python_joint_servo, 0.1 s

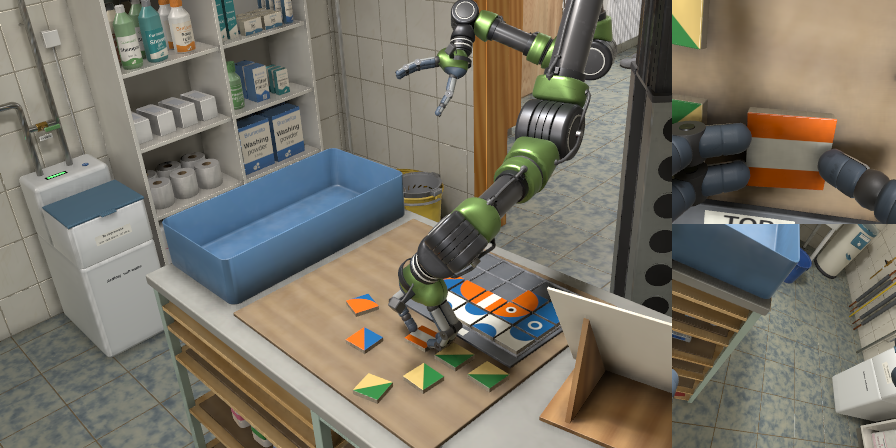R joints 17 -17 128 44 -111 0, 445 -162 195, 73 46 -50, 68 -45 57, 126, tips 0 -75 146, 12 74 147, -12 74 147. L joints 61 24 62 41 -92 81, 397 637 16, 2 -1 -100, 80 -60 2, 36, tips 0 27 130, 12 -26 131, -12 -26 131. Torso joints 784. Base. Camera 306 1659 815, 19 -86 -48, -98 -16 -10
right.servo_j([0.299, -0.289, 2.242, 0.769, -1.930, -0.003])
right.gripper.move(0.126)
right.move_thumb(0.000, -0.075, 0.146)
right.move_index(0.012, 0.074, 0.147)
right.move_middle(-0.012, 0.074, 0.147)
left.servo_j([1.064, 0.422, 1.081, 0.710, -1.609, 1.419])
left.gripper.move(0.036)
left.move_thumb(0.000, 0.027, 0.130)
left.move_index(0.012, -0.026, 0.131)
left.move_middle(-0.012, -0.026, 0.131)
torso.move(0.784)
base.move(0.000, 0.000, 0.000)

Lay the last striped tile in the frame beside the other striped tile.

right.servo_j([0.300, -0.289, 2.243, 0.769, -1.931, -0.003])
left.servo_j([1.062, 0.416, 1.106, 0.709, -1.623, 1.433])
left.gripper.move(0.021)
left.move_thumb(0.000, 0.021, 0.127)
left.move_index(0.012, -0.021, 0.129)
left.move_middle(-0.012, -0.021, 0.129)
